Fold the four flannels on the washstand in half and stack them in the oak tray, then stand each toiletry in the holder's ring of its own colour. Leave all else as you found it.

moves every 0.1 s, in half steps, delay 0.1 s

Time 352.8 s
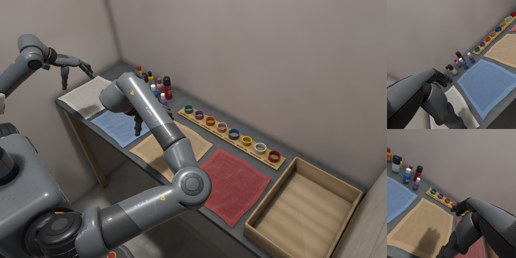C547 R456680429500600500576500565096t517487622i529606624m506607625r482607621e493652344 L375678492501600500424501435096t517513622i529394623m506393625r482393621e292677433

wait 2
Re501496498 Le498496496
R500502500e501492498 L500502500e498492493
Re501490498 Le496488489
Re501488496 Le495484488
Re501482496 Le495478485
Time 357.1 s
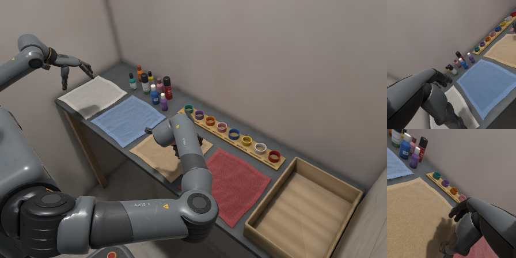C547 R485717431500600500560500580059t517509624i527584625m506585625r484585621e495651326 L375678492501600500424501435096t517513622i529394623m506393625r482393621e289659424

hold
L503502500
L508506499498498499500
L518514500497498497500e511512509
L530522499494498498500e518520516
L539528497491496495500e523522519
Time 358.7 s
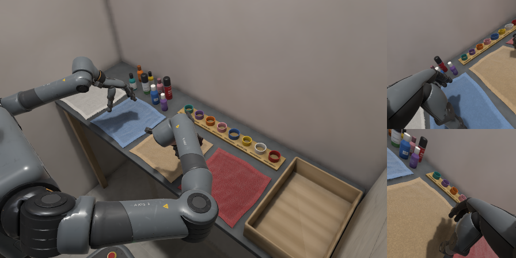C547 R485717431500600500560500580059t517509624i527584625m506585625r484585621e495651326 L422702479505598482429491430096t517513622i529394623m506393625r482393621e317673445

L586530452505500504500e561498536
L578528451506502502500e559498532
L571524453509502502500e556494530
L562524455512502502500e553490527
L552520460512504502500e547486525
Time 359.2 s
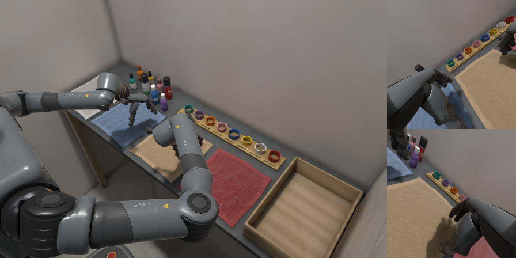C547 R485717431500600500560500580059t517509624i527584625m506585625r484585621e495651326 L443710466501599489429493430096t517513622i529394623m506393625r482393621e333672454

L544518467510504501500e543486521
L536514473510502501500e537486518
L527512478510502501500e530486515
L520510483508502499500e522488511
L516506487506502500500e519490508
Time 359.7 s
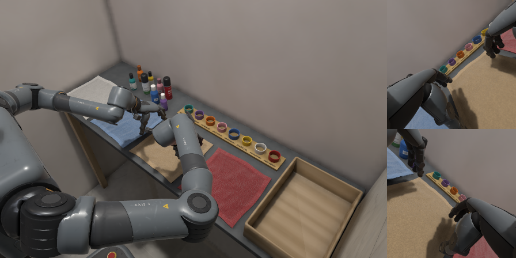C547 R485717431500600500560500580059t517509624i527584625m506585625r484585621e495651326 L452714460500600499427499431096t517513622i529394623m506393625r482393621e343668458

L509504492e512494505
L504502495501500498500e504498501
L501500498
hold
hold
hold
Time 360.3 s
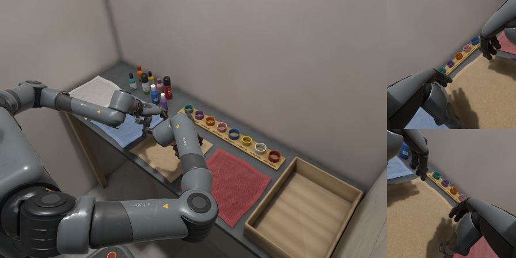C547 R485717431500600500560500580059t517509624i527584625m506585625r484585621e495651326 L453715459500600500427500432096t517513622i529394624m506393625r482393621e345667459

R500502500 L499502502t500495501i499505501m500506500r501506500
R500504500 L500506500t500489502i499511501m500511500r501511500
R500508500 L498510499i499511501m500512500r501512500
R500510500501500498500 L498514499t500488500i499512500m500512500r501512500
R500512500 L500516500503500500500t500489500i499511500m500512500r501512500
R500512500 L500516500t500491500i500504500m500505500r500505500
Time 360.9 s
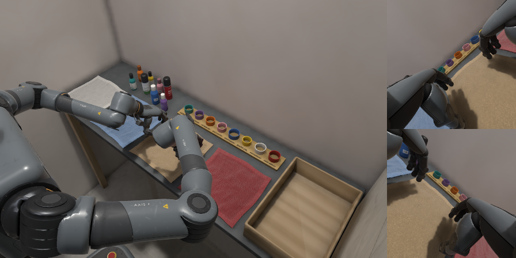C547 R485719431501600501560499580059t517509624i527584625m506585625r484585621e495652327 L453717459500600501427501432070t517497624i527411625m506410625r484410621e345669458

R503512500 L498516499i500504500m500505500r500505500
R502512501 L500516500t500495500m500501500
R500512500501500498500 L500516500t500485499i499509500m500505500
R500512500 L500514500501500498500t500498500i500502500m500501500
R500512500 L500514500t500503500i500499500m500501500
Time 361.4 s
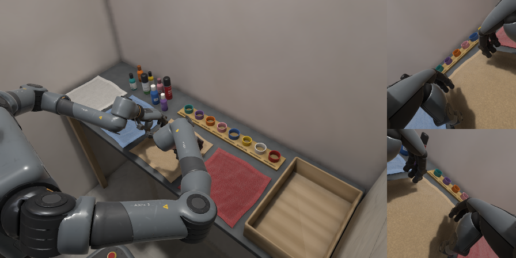C547 R485723431501600501560498580059t517509624i527584625m506585625r484585621e494653327 L453722459501600501427501432050t517484624i527419625m506416625r484415621e344670457

R500512500 L500516500
R500512500501500498500 L498516499
R502510501 L498514499
R500508500 L500510500501500498500
R500506500 L500508500
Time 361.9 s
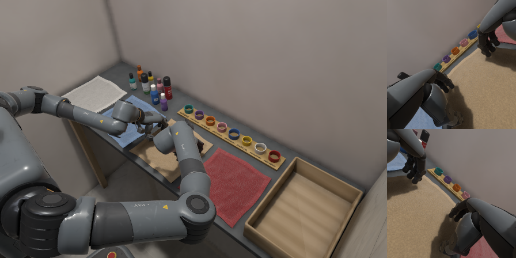C547 R485726431502600502560498580059t517509624i527584625m506585625r484585621e494655327 L453726459501600502427502432059t517491624i527415625m506415625r484415621e344672456

hold
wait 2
R500500500 L500500500
R500504500 L500504500
R500506500 L500506500
R500506500 L500506500
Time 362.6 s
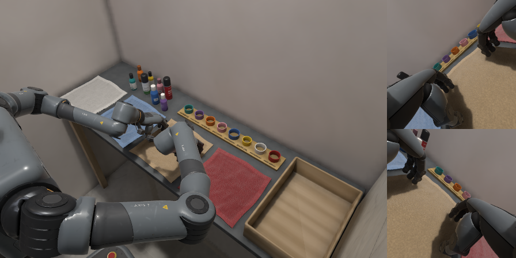C547 R485727431502600502560498580059t517509624i527584625m506585625r484585621e493655327 L453727459502600502427503432059t517491624i527415625m506415625r484415621e344673456

R500506500 L500506500
R500508500 L500506500
R500506500 L500506500
R500506500 L500506500
R500506500 L500506500
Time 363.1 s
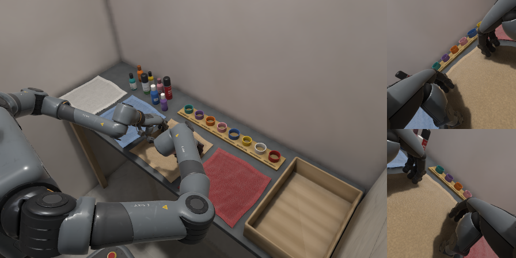C547 R485728432502600502560498580059t517509624i527584625m506585625r484585621e493656328 L453728459502600502427503432059t517491624i527415625m506415625r484415621e344673455

R500506500 L500506500
R500506500 L500506500
R498508499 L500508500
R498508499 L500508500
Ri500501500 L500508500
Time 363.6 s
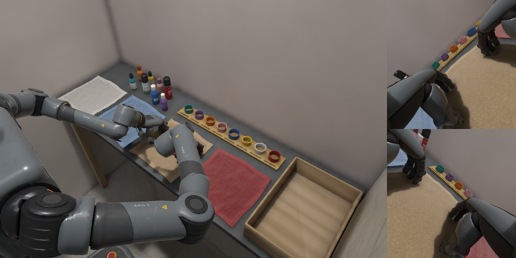C547 R485729432502600502560497580059t517509624i527584625m506585624r484585621e493656328 L453730459502600502427503432059t517491624i527415625m506415625r484415621e344674455

L500508500
L500508500t500501500
R500508500
Rt500499500 L500508500
hold
Lm500499500
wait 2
L500508500499500502500
R500508500499500502500
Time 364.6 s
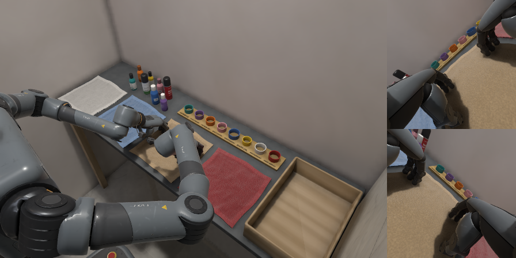C547 R485729432502600502560498580060t517509624i527585625m506585624r484585621e493657328 L453731459501600501427502431060t516491624i527415625m506415624r484415621e345674455

Lt501502500
Rt500504500i500498500m500499500r500495500 Lt501496500i500502500m500501500r500505500
R500506500t501513500i499493500m500496500r501494500 Lt501486499i499507500m500504500r501506500
Rt501522497i499488499m500494499 L500508500499500502500t502476497i499513499m500507499
R500508500t502524497i499487499m500493499r500497500 Lt502474497i499513499m500508499r500503500
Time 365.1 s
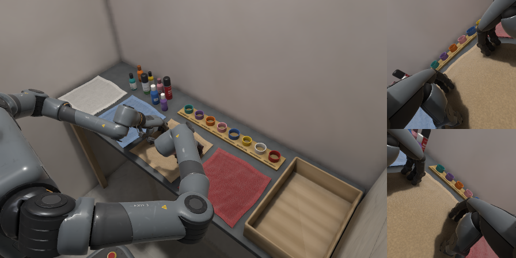C547 R485729431501600501560498580044t517519623i526577624m506582624r484580621e493656328 L453731459501600501427501431043t517479623i526422625m506419624r484420621e345674455

Rt502526495i499486498m500490499r500495500 Lt502475495i499515498m500510499r500505500
Rt501513498i499491499m500491500r501492500 Lt501489498i499511499m500509500r501508500
Rt500505499i500494499m500493500r501494500 Lt500498500i499507499m500506500r501506500
Rt499491502i500501500m500499500r500499500 Lt499510502i500499500m500501500r500501500
Rt499482503i501507501m500503500r500505500 Lt499519503i501494500m500496500r499494500
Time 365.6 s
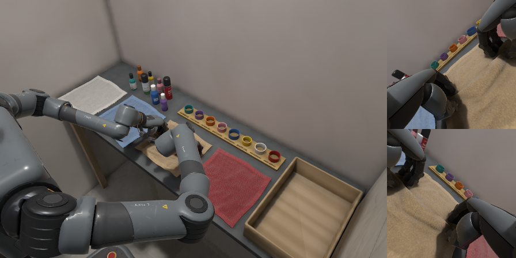C547 R486730432501600502560498580022t518534621i526570624m506576624r485573621e493657328 L453731460501600501427502431023t518466621i526428624m506425624r485427621e345674455

R498506496t499480503i501509501m500504501r499507500 Lt499520503i501492501m500495501r499493500
Rt499481502i501509501 Lt499518502i501492501
Rt499483501i501508501m500503501r500502500 Lt499515501i501493501m500496501
Rt499485501i501507501 Lt499513500i501494500
Rt499487500 Lt499511500i501494500m500496500
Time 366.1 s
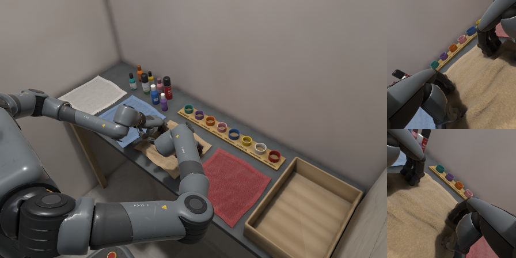C547 R485729432501600502560498580048t517515623i527580625m506579625r485579621e493656328 L453731459501600501427501431048t517486623i526421625m506421624r485421621e345674455

Rt499489500 Lt500510500
Rt500490500i500503500m500502500
Rt500503500i500499499m500499500r500496500 Lt500496500i500502500m500501500r500505500
Rt501518498i499491499m500495499r500495500 Lt501480498i499510499m500505499
Rt502533493i499483497m500491498 Lt503465492i499518497m500510498
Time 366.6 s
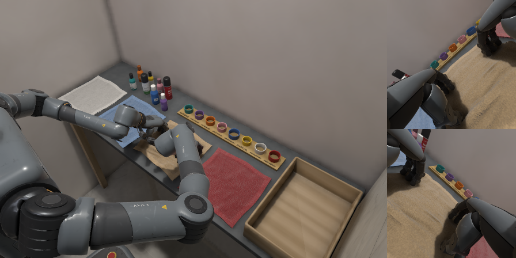C547 R485729432501600501560498580050t516512623i527580625m506579624r485576621e493656328 L453731459501600501427501431049t516487623i526421624m506421624r485424621e345674455

Rt504543488i498478496m500488497 Lt504457487i498523495m500512497r500502500
Rt504535488i498480495m500488497r500495500 Lt504468488i498520495m500513498r500505500
Rt502513496i499488497m500490499r501492500 L498506499t501489497i499511498m500509499r501508500
R498506496t500500501i499493499m500493500r501491500 L497506497t500501503i499507500m500506501r501509500
Rt499494503i500496500m500496501r501493500 Lt499507504i500504500m500502501r501508500
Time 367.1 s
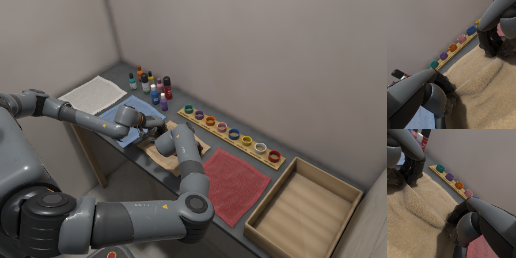C547 R486730432501600502560498580005t519544618i525565623m506567623r486567621e493657328 L453731459501600501427502431002t519454618i525437623m506436622r486433621e345674455

Rt499492504i500497501r501494500 Lt499509504i500503500m500501501r501507500
R500510497t499492504i500498501 Lt499509504i500502500m500501501r501506500
Rt499493503i500499501m500499501r500497500 L497510500t499507503i500501501
R498510496m500499501r500497500 Lt499506502i500500501m500500501
R498510496t500495502i500501500m500500501r500499500 Lt499506502i500499501m500499501r500499500
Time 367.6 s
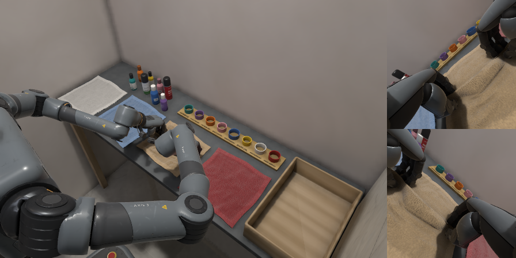C547 R486730432502600502560497580011t517536622i525564624m506565624r486561621e493657328 L453731459501600501427502431009t518463622i525438624m506437624r486440621e345674455

Rt500490502i500504500m500503500r500505500 L497510500t499510502i501494501m500495501r499494500
Rt499486502i501508500m500507500r499510500 Lt499514502i501490501m500491501r499490500
Rt499484502i501509501m500509501r499512500 Lt500515502i501489501m500490501r499490500
R500508497t499483502i501510501m500509501 L497508500t500516501i501488501m500490501r499491500
Rt499483501i501509501m500507501 Lt500515501i501489501m500492501
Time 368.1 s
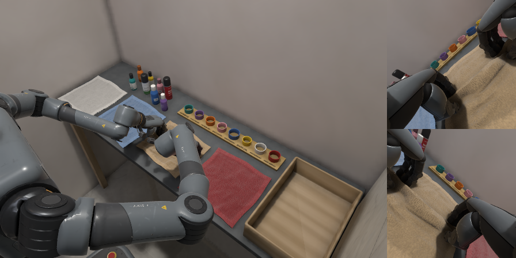C547 R485730432501600502560498580026t517529623i526570624m506571624r485572621e493657328 L453731459501600501427502431026t517472623i526431624m506429624r485429621e345674455

Rt499484501m500506501 Lt499515501i501490501m500493501
Rt499485501i501506501 Lt499513501
Rt500487501 Li501493500
Lt500510500
Rt500502500i500498500m500499500r500496500 Lt500501500i500499500m500499500r500503500
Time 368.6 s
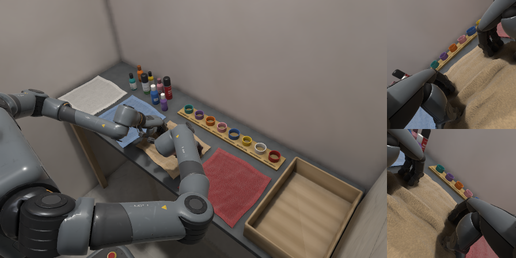C547 R485729432501600502560498580040t517519623i526575625m506575625r485574621e493656328 L453731459501600501427501431041t517481623i526424624m506425624r485426621e345674455

Rt501517497i499490498m500495499r500495500 L500508500t501486498i499509499m500503499r500504500
R498508499t502530492i499483496m500491498 Lt502470492i499518497m500508498
R500508500t504536488i498479494m500489497 Lt505457484i498526493m500512497
Rt504530488i499482495m500489497r500497500 Lt504464484i498522493m500512497r500503500
Rt501512496i499490498r500495500 L497506500t502484493i499514496m500509498r500505500
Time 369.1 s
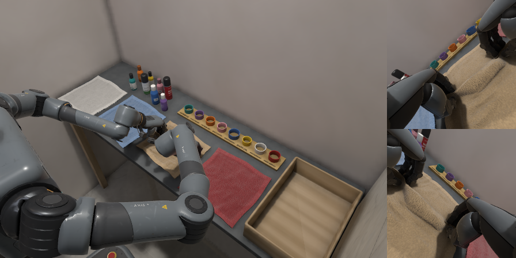C547 R485730432501600501560498580004t518544618i525562622m506566622r486568621e493657328 L453731459501600501427501431001t518453616i525438622m506434622r485431621e345674455

R500506497t501504499i499493499m500496500r500495500 Lt501493498i499510498m500505500r501506500
Rt500499501i500495499m500499501r501494499 Lt501499501i499508499m500502501r500506500
Rt500496502i500497499m500499501r500495500 L499510502t500504503i500506499m500501501r500505500
Rt499494503i500498500m500500501 Lt500507504i500503500r500504500
Rt499493503i500499501r500498500 Lt500508504i500502500m500500501
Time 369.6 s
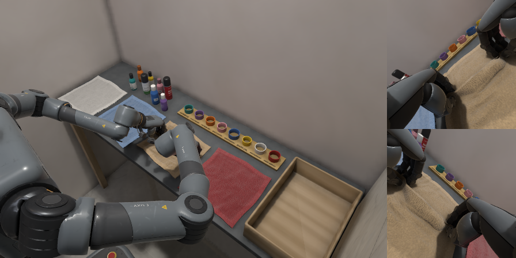C547 R485730432501600502560498580005t518541620i525562623m506563623r486561621e493657328 L453731459501600501427502432003t518457619i525438623m506437623r486439621e345674455

R498510499t500494502i500500501m500501501 Lt500507503i500501500r500502500
Rt500495502i500501501 L497510500t499506502m500499501r500501500
R500510497t500492502i500504501m500503501r500503500 Lt499508502i500497501m500497501r500497500
Rt499489502i501506501m500505501r499507500 Lt499512502i501494501m500495501r499493500
Rt499489502i501507501m500505501r499508500 Lt499513502i501493501m500494501r499492500
R500508500t499489502i501507501m500505501 L497510500t499513502i501493501
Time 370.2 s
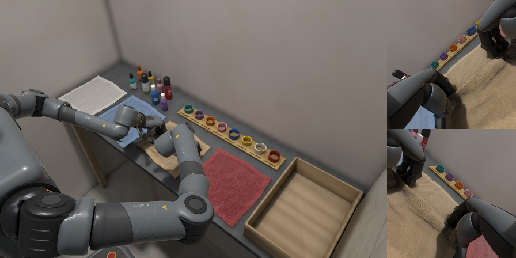C547 R485730432501600502560498580013t517534622i525562624m506565624r486564621e493657328 L453731459501600501427502431012t517465622i525438624m506436623r486436621e345674455

Rt499488502i501507501m500505501 Lt499513502i501492502m500495502
Rt500488501i501507501 L499508502t499513502m500495502
Rt500488501i501506501m500504501 Lt499513502i501493502
Rt500495501i500503501m500502501r500498500 Lt500506501i500498501m500499501r500502500
Rt500508499i500497500m500499500r500495500
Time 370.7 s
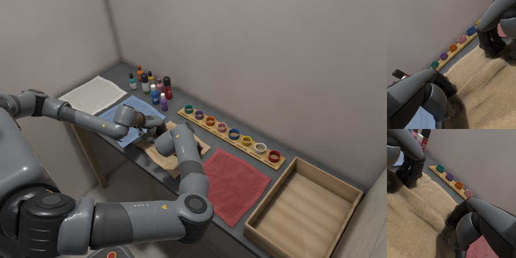C547 R485730432501600502560498580025t517527623i525568624m506568624r486568621e493657328 L453731459501600501427502431024t517473623i525433625m506432624r486432621e345674455

Rt502521495i499490498m500495499 Lt500498500i500502500m500501500r501506500
Rt503532488i499483494m500491497 Lt501491498i500505498m500502499
Rt503526490i499485495r500498500 Lt501487497i499507498m500503499
Rt501510497i499491498m500495499r500497500 L499508502t501488497r500502500
Rt501505499i499493499m500497500 Lt502482495i499509498m500505499
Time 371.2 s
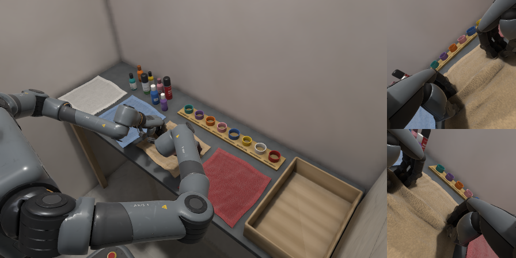C547 R486730432501600502560498580003t518544619i525562623m506564623r486563621e493657328 L453731459501600501427501431016t517468622i525437624m506434624r486438621e345674455

R500508497t501503500i500494499 Lt503477491i499514495m500508497r500501500
Rt501506498i499492498m500495499r500497500 Lt504473487i498519493m500510497r500502500
Rt500504499i499494498m500496499 Lt503479489r500503500
Rt500501500i500495499m500497500 L498508499t502484493i499515495
R498508496t500499501i500497499m500498500 Lt502489495i499513496m500505499r500503500
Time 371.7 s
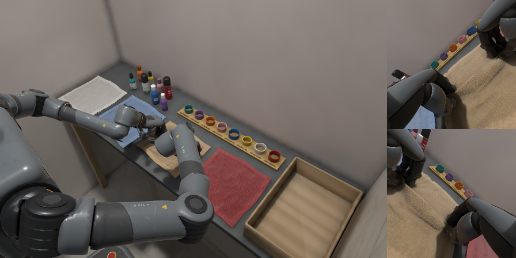C547 R486730432501600502560498580003t518543620i525562624m506563624r486559621e493657328 L453731459501600501427502431000t518455619i525439624m506440623r486441621e345674455

Rt500497502i500498500m500499500r500499500 L496510499t501495499i499510498m500503500r500503500
Rt500496502i500498500 L497510500t500499500i499508498m500502500
Rt500501500i500496499m500497499r500499500 Lt500499500i499507498r500502499
Rt501506498i499493498m500496499r500499500 Lt500501501i500506499r500502499
Rt502514494i499489496m500494498r500499500 Lt501495498i499509497m500503499
Rt503521490i499484494m500492497 L496508499t502486494i499513495m500505498r500501500
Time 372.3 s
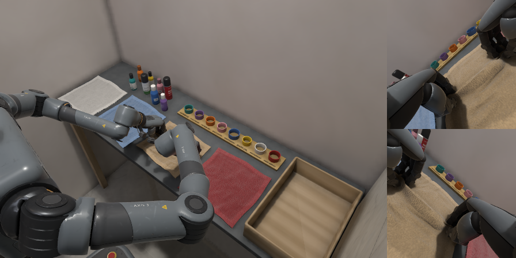C547 R485730432501600502560498580003t517542621i525561624m506562624r487557621e493657328 L453731459502600501427502431001t517458621i525440625m506441624r487445621e345674455

R500510497t505530483i498479491m500489495r500499500 Lt504474487i498520491m500509496
Rt505531482i498478491m500488495 L496510499t505470483i498523489m500510495
Lm500511495
Rt505531481i498478490 Lt505471483i498524489r500501500
Rt505531481i498477490m500487495r500499500 Lt505471483
R498508496 Li498525489
Lt505470482m500512495r500501500
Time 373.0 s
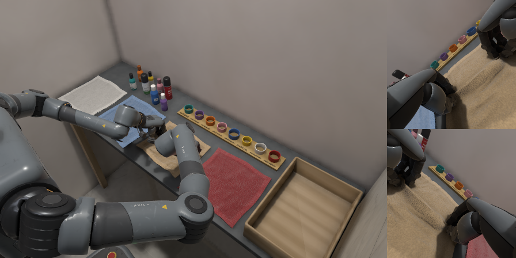C547 R485730432501600502560498580000t516545620i525560624m506561624r487555621e493657328 L453731459502600501427502431000t517456620i525440625m506441624r487447621e345674454

Rr500499500
Rt506531482
R500510497 Li498526488r500501500
Ri498476490 Lm500512495
Rm500486494r500499500
Rt506531481i498476489
Ri498476489 Lt505469482
Rr500499500 Lm500512495
R498508496 L496508499
R498506496 L496504499m500513495r500501500
R500502497 L497500500
R500494497 L497494500m500513494
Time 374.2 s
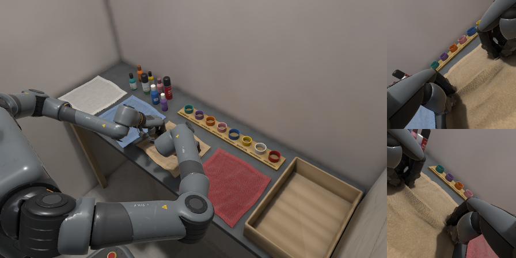C547 R485729432501600502560498580000t516545621i525560625m506561624r487554621e493656328 L453730459501600501427502431000t517455621i525440625m506442624r487448621e345674455

R498488496 L497488500t506469481i498527488
R500482497i498476489m500486494 L498482499m500513494
R501478498499500502500 L498476499
R501474498 L500474500t506468481i498527487r500501500
R500472500t506532481m500486494 L500472500m500513494
